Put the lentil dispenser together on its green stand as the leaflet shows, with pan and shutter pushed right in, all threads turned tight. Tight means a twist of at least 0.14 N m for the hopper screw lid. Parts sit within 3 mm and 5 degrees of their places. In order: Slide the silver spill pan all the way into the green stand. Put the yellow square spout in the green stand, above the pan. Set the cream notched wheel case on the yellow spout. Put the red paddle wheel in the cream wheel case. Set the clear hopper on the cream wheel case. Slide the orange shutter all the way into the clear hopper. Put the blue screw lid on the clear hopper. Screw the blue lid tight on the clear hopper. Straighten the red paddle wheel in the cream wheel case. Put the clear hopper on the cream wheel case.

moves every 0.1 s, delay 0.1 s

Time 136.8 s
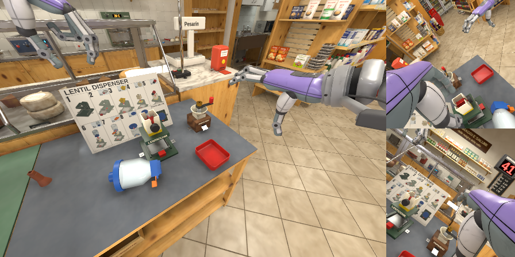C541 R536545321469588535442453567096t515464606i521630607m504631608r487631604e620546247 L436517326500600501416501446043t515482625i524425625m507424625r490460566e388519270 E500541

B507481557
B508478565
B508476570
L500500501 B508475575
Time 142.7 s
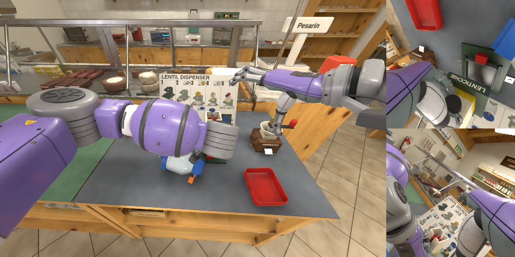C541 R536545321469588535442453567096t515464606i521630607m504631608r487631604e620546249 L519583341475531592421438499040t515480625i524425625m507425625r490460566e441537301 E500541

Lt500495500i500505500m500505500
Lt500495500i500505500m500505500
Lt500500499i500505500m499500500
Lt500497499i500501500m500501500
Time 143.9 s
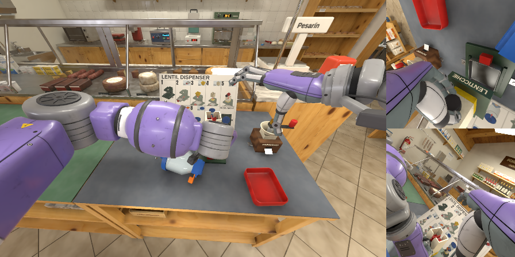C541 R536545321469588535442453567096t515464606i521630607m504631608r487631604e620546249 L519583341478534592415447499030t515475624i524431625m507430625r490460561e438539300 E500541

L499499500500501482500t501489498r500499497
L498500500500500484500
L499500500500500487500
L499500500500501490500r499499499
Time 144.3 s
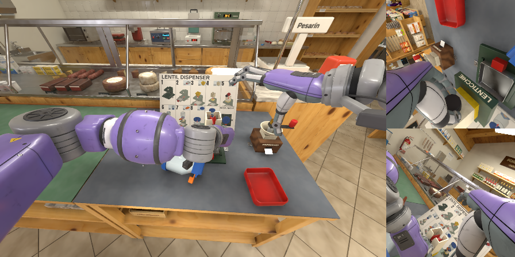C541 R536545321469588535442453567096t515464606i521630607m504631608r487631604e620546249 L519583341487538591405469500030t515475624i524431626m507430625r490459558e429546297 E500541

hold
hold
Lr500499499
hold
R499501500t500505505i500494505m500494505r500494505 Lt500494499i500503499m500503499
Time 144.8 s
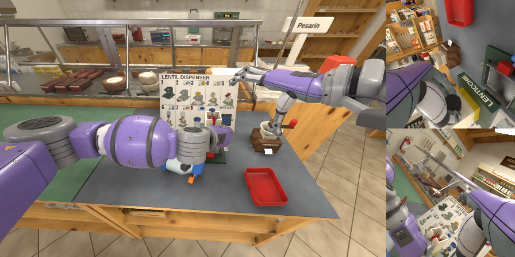C541 R536545321469588535442453567096t515464606i521630607m504631608r487631604e620546249 L519583341491539592403478500030t515475624i524431626m507430625r490458556e426549296 E500541

R497502501499502500500t500511509i500489509m500489509r500488510 Lt499500500i500501500m500501500r500501501
R495503502499503500500t500512510i500488510m500488510r500488510 Lt500501500i500499500m500499500r500501501
R496502502499502499500t500510507i500490508m500490508r500492506 Lt500501500i500498500m500498500
R497502501499501499500t500506504i500495504m500495504r500494504 Lt500502500i500497500m500497500
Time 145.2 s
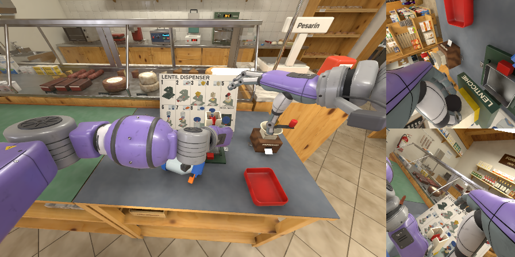C541 R534546322470589535444454569096t515474615i521619616m504620617r487620614e619547250 L519583341491539592403477500033t515477624i524430626m507429625r490458557e426549296 E500541

R497502501499502500500t500500501i500498501m500499500r500497502 Lt500503500i500497500m500497500
R496502501499502500500t500503501i500493503m500496501 Lt500505500i500494500m500495500r500501503
R497502501t500496497i500499500m500499500 Li500496500m500497500r500501505
R497502501499502499500t500501500m500499501 Lr500501506
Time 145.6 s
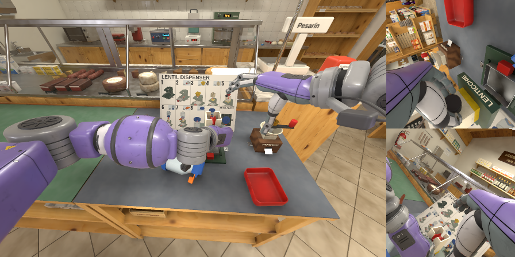C541 R533547322471589534445455571096t515478618i521613620m504615620r487616616e618549253 L519583341491539592403477500041t515481624i524425626m507425625r490459558e426549296 E500541

R497502501t500505501i500499500m500499500 Lr500500506
R497502501500501500500t500514505i500493503m500496501 L501497494
R497502501500502500500t501500500i500501500m500501500 L502492483e502496501
R497502500499502500500t500496499m500502500 L493485479495498498500e493489500
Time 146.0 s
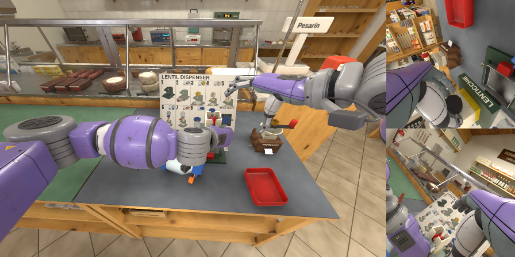C541 R532548323473590535447456572096t515485620i521610621m504613620r487616616e617550255 L519582339491539592403477500044t515482624i524424626m507424625r490459565e426549296 E500541

R497502500 L477477485487496494500r500500501e476481495
R497503501499501499500 L464473496480495490500
R496502502499502499500 L458472503477494488500
R487509504496507499500 L457474507478494487500
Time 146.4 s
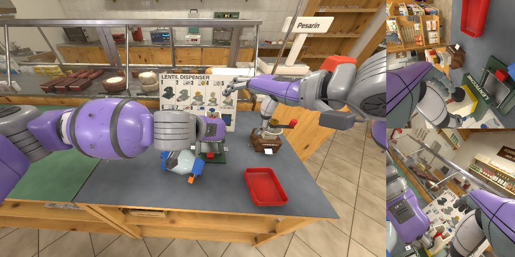C541 R531549323474590534448457574096t515479618i521615619m504616620r487616616e615551257 L508573334492558581401487499044t515482624i524424626m507424625r490459566e417542293 E500541

R471521509492516498500 L455474509478494486500
R458529512488522497500 L455475510479494485500
R452533511487524497500 L454474511479493484500
R453534507487524498500 L456476509480494483500
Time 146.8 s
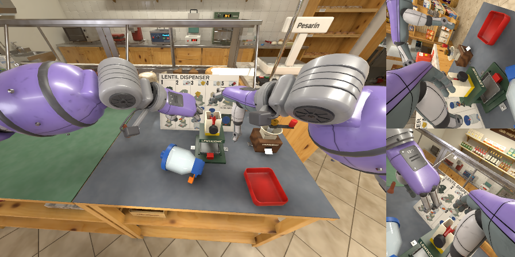C541 R518558326484595526467470589096t515479618i521615619m504616620r487616616e602557274 L490563337500582558401507491044t515482624i524424626m507424625r490459566e399534282 E500541

R453537503487525500500e439499540 L455475508481494482500
R455539501487525501500e450486532 L455476508483494481500
R459542502488525502500e455483525 L456477508483494480500
R464544502490523503500e459487519 L458480507485495481500
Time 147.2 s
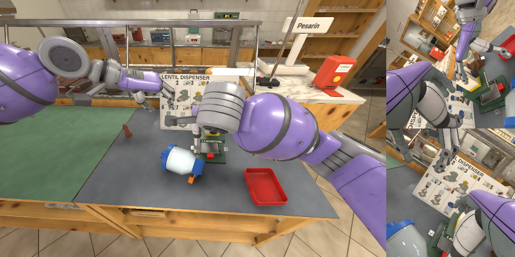C541 R499575327491599511503489599096t515479618i521615619m504616620r487616616e577557292 L471553340520592535407529477044t515482624i524424626m507424625r490459566e388534271 E500541

R470541502493520504500e465490513 L464483506488496483500
R477536501495516503500e473492509 L471486505490496486500
R486525501497510502500e484493505 L480489503493497491500
R493517500498505502500e492496502 L489494502496499494500
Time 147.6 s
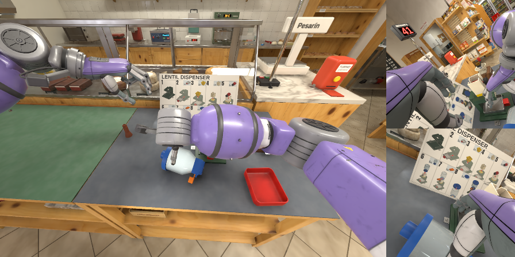C541 R487592328489599505530499595096t515479618i521615619m504616620r487616616e561552298 L457545341540589521418545465044t515482624i524424626m507424625r490459566e384535264 E500541

L496498501
hold
hold
R499509500e500498501
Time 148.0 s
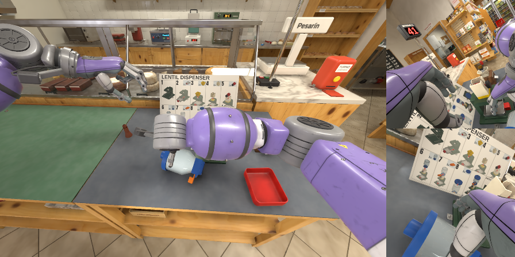C541 R486595328488599504533500595096t515479618i521615619m504616620r487616616e559551299 L455544342543588519420547464044t515482624i524424626m507424625r490459566e383536263 E500541

R498519500e499497501
R497524500e497502500
R497524500e497508498
R498523500e497512497
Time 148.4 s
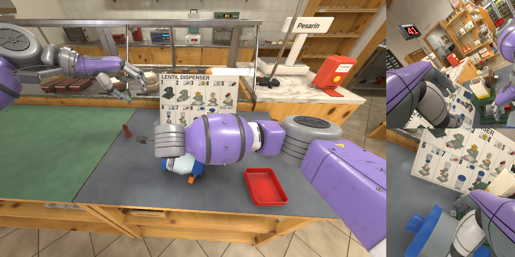C541 R485603328488599504533501595096t515479618i521615619m504616620r487616616e558551299 L455544342543588519420547464044t515482624i524424626m507424625r490459566e383536263 E500541

R498520501
R498516501
R499513500
R499507500
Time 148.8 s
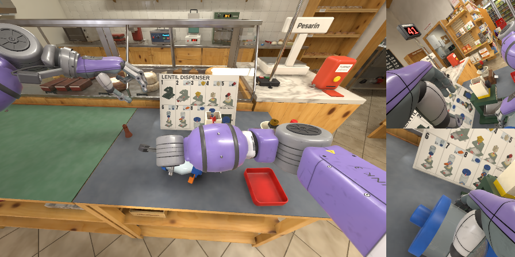C541 R484611328488599504533501595096t515479618i521615619m504616620r487616616e557556298 L455544342543588519420547464044t515482624i524424626m507424625r490459566e383536263 E500541

hold
R500500500
hold
Rt500503502i500497502m500497502r500496502
Rt500506503i500494503m500495503r500494503
Rt500506503i500494503m500495503
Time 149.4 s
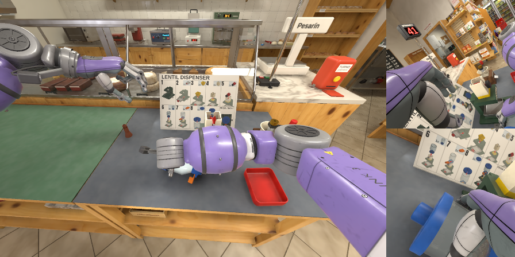C541 R484612328487599504532500595096t515480619i521614620m504614621r487614617e557556297 L455544342543588519420547464044t515482624i524424626m507424625r490459566e383536263 E500541

Rt500505503i500494503m500495503r500495503
Rt500503502m500495503r500496502
Rt500504502i500496502m500495502r500496502
Rt500506502i500501500m500494501r500496501
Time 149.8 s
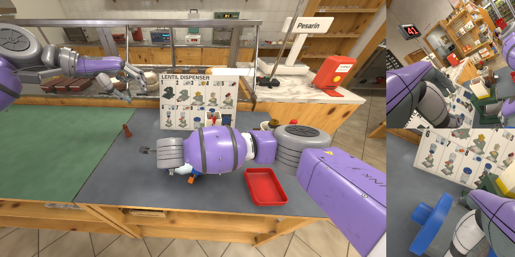C541 R484612328487599504532500595096t515485622i521607623m504608625r488608621e557556297 L455544342543588519420547464044t515482624i524424626m507424625r490459566e383536263 E500541

Rt500502501m500494500r500496501
Rm500495500r500494500
Rm500495500r500495500
Rt500507502i500494502m500499500
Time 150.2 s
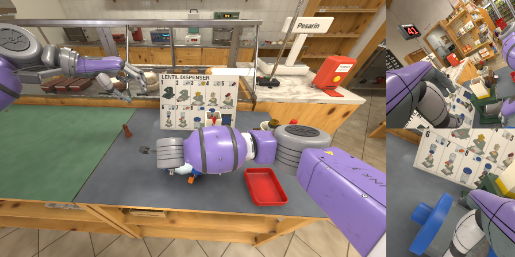C541 R484612328487599504532500595096t515486622i521610622m504602625r488603621e557556297 L455544342543588519420547464044t515482624i524424626m507424625r490459566e383536263 E500541

Rt500518505i500489504m500497501
Rt500528505i500485504m500494501r500496501
Rt500529505i500485504m500492501r500495501
Rt500528504
Rm500491501r500494501
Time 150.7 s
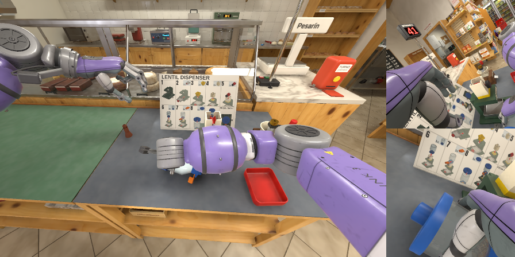C541 R484612328487599504532500595096t515491624i521606624m504602626r487602621e557556297 L455544342543588519420547464044t515482624i524424626m507424625r490459566e383536263 E500541

R500501501499500500500
R500500501493499502500t499523503m500491500r501493501
R500499501487499504500
R501499502484499505500
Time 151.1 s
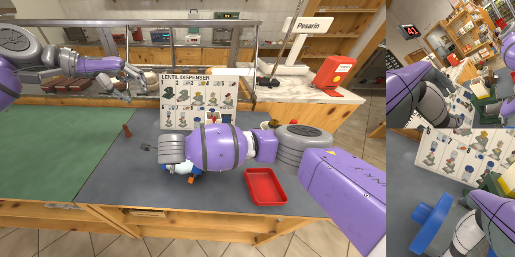C541 R484612328485599497532507595096t515492624i521606624m504601626r488602621e558556297 L455544342543588519420547464044t515482624i524424626m507424625r490459566e383536263 E500541

R501498502483498506500
R501496502483498506500
R500494502483499506500
R500489502485499505500
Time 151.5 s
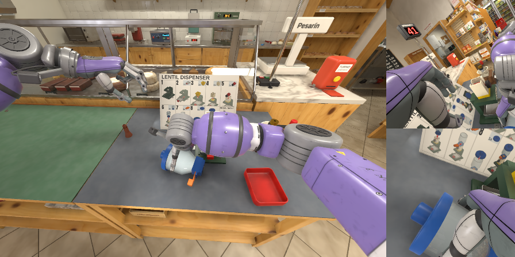C541 R484611328477593472528534590096t515492624i521606624m504601626r488602621e560556297 L455544342543588519420547464044t515482624i524424626m507424625r490459566e383536263 E500541

R500485501488499504500
R501482501493499502500
R501483501497500501500
R500489501499500500500
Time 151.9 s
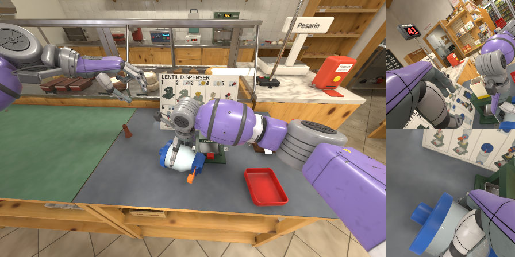C541 R484604328473587458525548584096t515492624i521606624m504601625r488602621e561554298 L455544342543588519420547464044t515482624i524424626m507424625r490459566e383536263 E500541

R500496500
hold
hold
R500492500502499503500
R500483500503498507500t498523503i499487503r500493501
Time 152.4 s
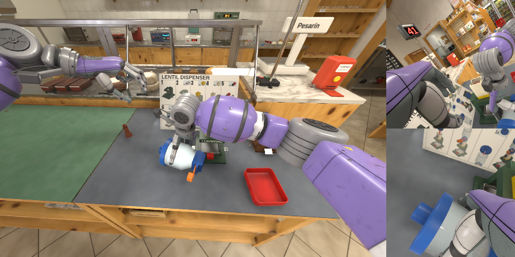C541 R484603328473587458525549584096t515492624i521606624m504601625r488602621e561552298 L455544342543588519420547464044t515482624i524424626m507424625r490459566e383536263 E500541

R500474500505498511500
R500469501506497514500
R502463501506496517500
R504460502506496518500
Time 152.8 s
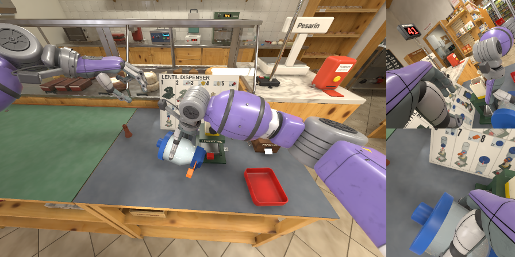C541 R483593328462584463515546588096t515492624i520605624m504601625r487602621e568551297 L455544342543588519420547464044t515482624i524424626m507424625r490459566e383536263 E500541

R507460502506496518500
R510458503505495519500
R513458504504495519500
R515459505503496519500
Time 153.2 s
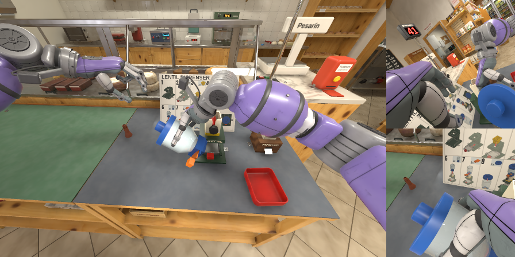C541 R485575329442574466496539592096t514492624i520605624m504601625r487602621e581551292 L455544342543588519420547464044t515482624i524424626m507424625r490459566e384536263 E500541

R517461505502496518500
R520461507502496518500t499522503i500489503r501492502
R522462510501496518500
R524465512500495519500
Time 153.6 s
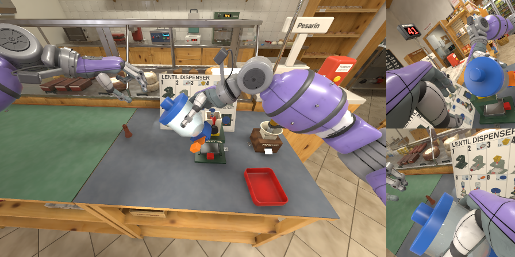C541 R492557331426557465481532593096t514492624i520605624m504601625r487602621e590552286 L455544342543588519420547464044t515482624i524424626m507424625r490459566e383536263 E500541

R525469515500495519500
R525474519499495519500
R526482524498495519500
R525488527497495519500
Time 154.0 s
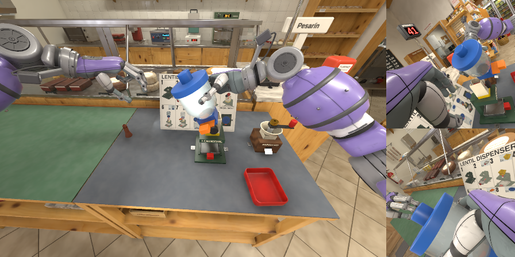C541 R502543338416534459466524591096t514492624i520605624m504601625r487602622e593555282 L455544342543588519420547464044t515482624i524424626m507424625r490459566e383536263 E500541

R523495528496495517500
R521500529496495516500
R517504524497496512500
R513507518497497509500t501521503i500489503m501490501
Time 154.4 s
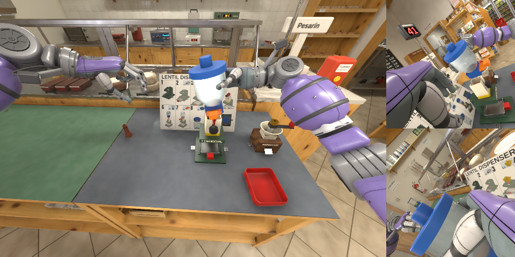C541 R512539350413509451453518586096t513492624i520605624m503601625r487602622e586559285 L455544342543588519420547464044t515482624i524424626m507424625r490459566e383536263 E500541

R508509511498498506500
R504509506499499504500
R502506503
hold
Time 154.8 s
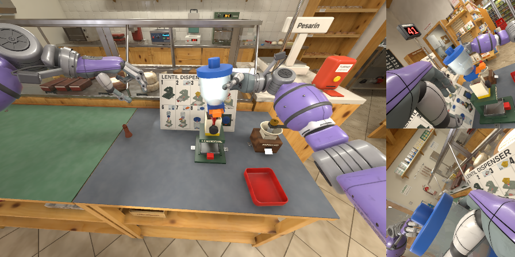C541 R516543355415498448448515584096t513492624i520605624m504601626r487602622e581560288 L455544342543588519420547464044t515482624i524424626m507424625r490459566e383536263 E500541

hold
hold
R499502500499500500500
R498504501498500500500
R498506501t502522504i500491503r500493501
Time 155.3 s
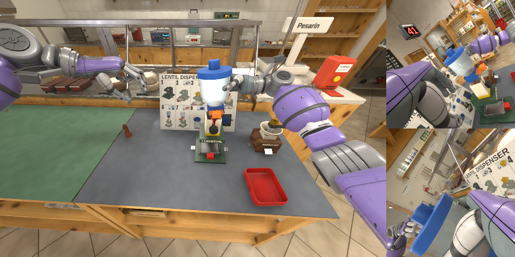C541 R516544356415498448448516584096t514492624i520605624m504601626r487602622e580561288 L455544342543588519420547464044t515482624i524424626m507424625r490459566e383536263 E500541

R499506500
R500506500
R500504500
R499502501
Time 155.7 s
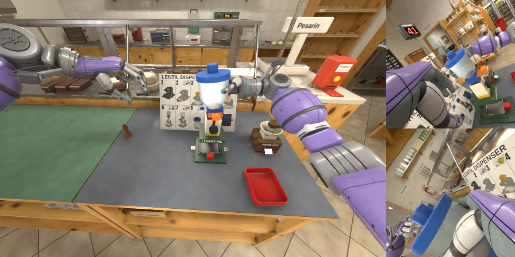C541 R516546356415497448448517584096t514490624i521607624m503601626r487601622e580562288 L455544342543588519420547464044t515482624i524424626m507424625r490459566e383536263 E500541

R498501502
R498500502
R498500501501500501500
R500501499503500502500
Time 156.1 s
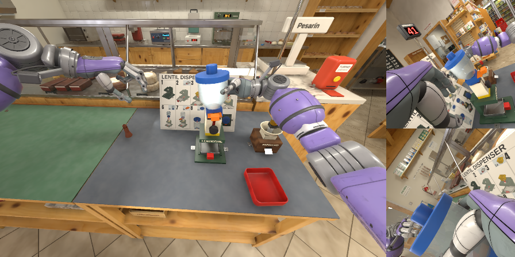C541 R515547357415497448448517584096t514490624i521607624m503601626r487601622e579562289 L455544342543588519420547464044t515482624i524424626m507424625r490459566e383536263 E500541

R503502497504500504500
R505502496504500505500m501492500
R505503495505500504500
R504503495505500504500
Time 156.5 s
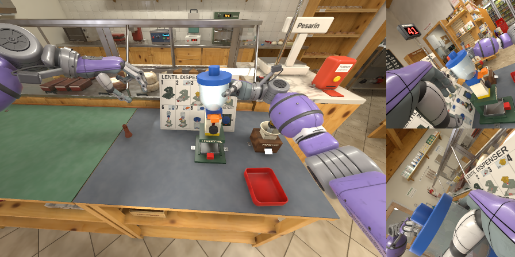C541 R516548355415495448448509585096t515490624i521607624m503601626r487601622e579564288 L455544342543588519420547464044t515482624i524424626m507424625r490459566e383536263 E500541

R504503495504500504500
R503503496503500503500
R503502497502500502500
Rt500523503r501493501
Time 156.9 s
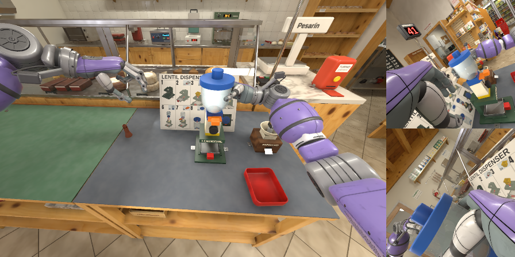C541 R518549354415494448448501585096t515490624i521607624m503601626r487601622e579567285 L455544342543588519420547464044t515482624i524424626m507424625r490459566e383536263 E500541

hold
hold
R500499500500501500500 L509506496501494498500
L519512492502489496500
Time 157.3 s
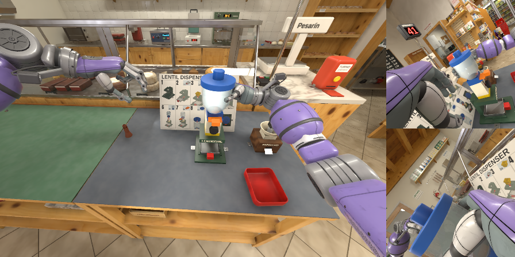C541 R518550353415494448448501585096t514491624i521606624m504600626r487601622e579568285 L455544342543588520420548463044t515482624i524424626m507424625r490459566e383536263 E500541

R500500499500502501500 L526516489504486494500
R500500499500502501500 L529517489505484494500
R501500499500502500500 L528517489504485494500e494493489
L523512490504489494500
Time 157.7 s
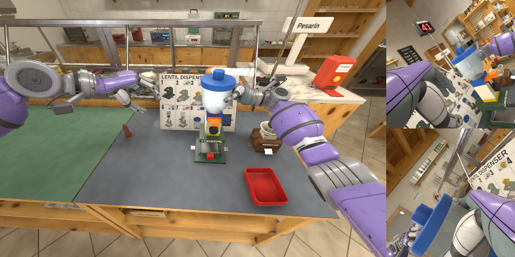C541 R518550353414493450450500587096t514491624i521606624m504600626r487601622e580569284 L467552338544583534434555450044t515482624i524424626m507424625r490459566e380537257 E500541

R501500500500501500500 L519510492504491495500
R500500500500501501500 L517510494503492497500
L518510495503492497500
R500499500500501500500 L519511495504490497500e509534508
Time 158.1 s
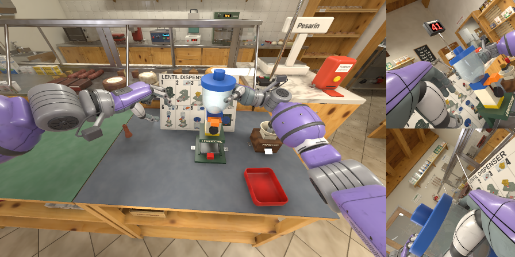C541 R519550353413492451451500587096t514491624i521606624m504600626r487601622e581570283 L475556335544579544444562445044t515482624i524424626m507424625r490459566e380537256 E500541

L524515495505486496500
L528517495507484495500
R500500500 L533518493509482494500
L538520490510479494500e553570519
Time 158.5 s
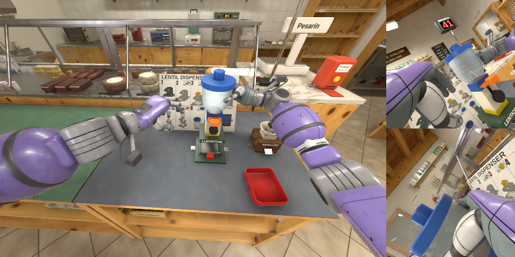C541 R518550353413492452452500588096t514491624i521606624m504600626r487601622e581570283 L486562333539572558460570441044t515482624i524424626m507424625r490459566e387556262 E500541

L544522485511477495500e570575515
L545521481511478497500e579568505
L543518480511479498500e578554496
Rt501522504i499491503r501493502 L540515483510481499500e571539493
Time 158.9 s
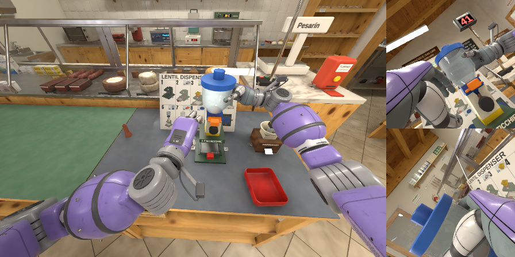C541 R518550353413492452452500588096t514491624i521606624m504600626r487601622e581570283 L503571327522559578485581443044t515482624i524424626m507424625r490459566e414585267 E500541

L531510491508486499500
L521507501505491500500
Rr501495501 L511503505503496501500
L504502503
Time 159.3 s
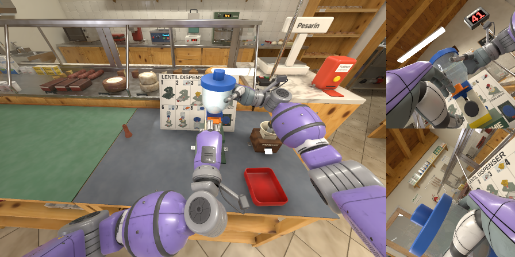C541 R518550353413492452452500588096t514490623i520608623m504600626r487601623e581570283 L514575325507551586496586449044t515482624i524424626m507424625r490459566e438597264 E500541

L500500501500500500500
hold
L500500500
hold
L503500502
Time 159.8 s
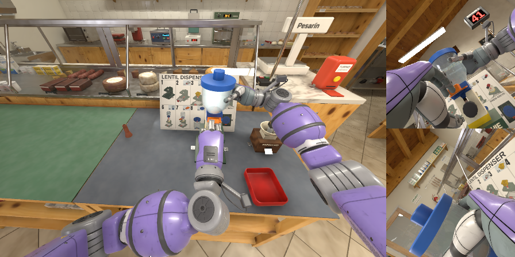C541 R518550353413492452452500588096t514490624i520608623m504600626r487601623e581570283 L515575326506550586496586450044t515482624i524424626m507424625r490459566e439597265 E500541

L506499505
L507498508
L504499509
L501500508
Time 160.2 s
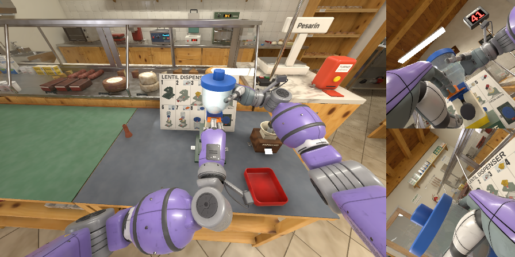C541 R518550353413492452452500588096t514490624i520608623m504600626r487601623e581570283 L517574328506551586496586450044t515482624i524424626m507424625r490459566e441597266 E500541

L500500508
L500500506
L501500505
hold
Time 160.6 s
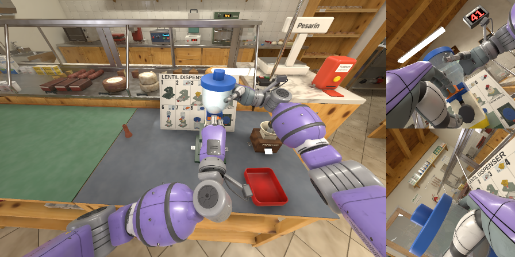C541 R518550353413492452452500588096t514490624i520608623m504600626r487601623e581570283 L517574331506551586496586450044t515482624i524424626m507424625r490459566e441596267 E500541

L500500501
Li500499500
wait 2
R500500499500500500500 L499497493t500502500i500496500m500497500e497499501
L496493482i500495500e496501498
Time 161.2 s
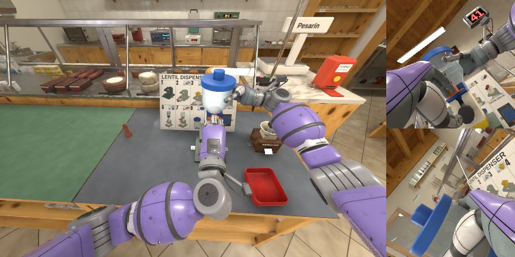C541 R518550353413492452452500588096t514490624i521608623m504600626r487601622e581570283 L517574332507550586496586450043t515482624i524425625m507424625r490459566e442596267 E500541

L484485485496501500500i500497500e488499500
L467476501491503501500i499500500e475490508
L455469517487504502500i500501500e466480516
L453468524486504503500m500501500e465472520
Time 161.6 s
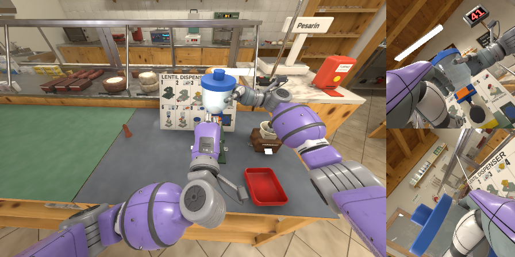C541 R518550353413492452452500588096t515490624i521608623m504600626r487601622e581571283 L510568328508556583495583444048t515484624i524421625m507421625r490459566e436594268 E500541

L456465527484504503500e469464526
L461461530481505503500e477457531
L472457530477506503500e491451536
L484453530475507503500e507444540
